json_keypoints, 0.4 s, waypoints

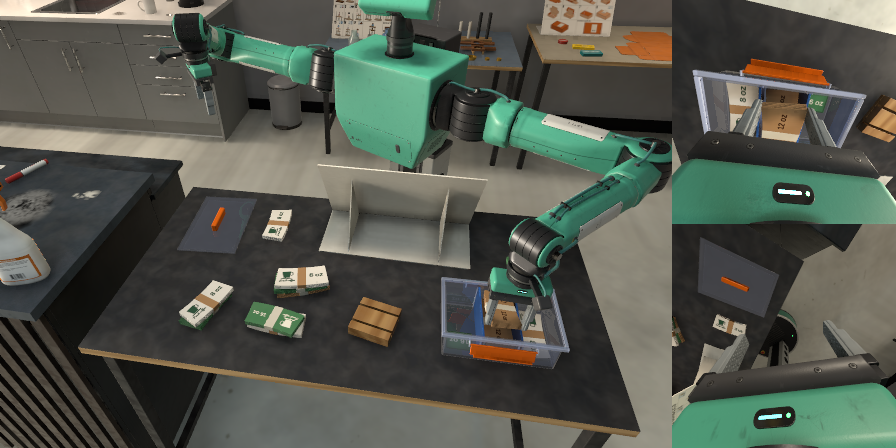R 423 -416 324, 0 -1 -100, -39 -92 1, 110. L 441 559 113, 10 0 -100, 48 -88 5, 63. Base. Camera 1127 690 893, -58 -51 -64, -64 77 -2
{"right": {"points": [423.2, -414.5, 444.5, 448.5, -356.0, 323.8, 397.6, -475.6, 325.2]}, "left": {"points": [429.7, 559.0, 232.7, 461.2, 522.6, 115.2, 421.4, 595.0, 111.2]}, "base": [0.0, 0.0, 0.000]}

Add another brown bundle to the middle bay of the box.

{"right": {"points": [423.1, -414.8, 444.4, 448.5, -356.2, 323.8, 397.6, -475.8, 325.1]}, "left": {"points": [428.5, 558.4, 213.3, 458.8, 524.7, 95.8, 421.8, 591.8, 92.0]}, "base": [0.1, -0.1, 0.000]}
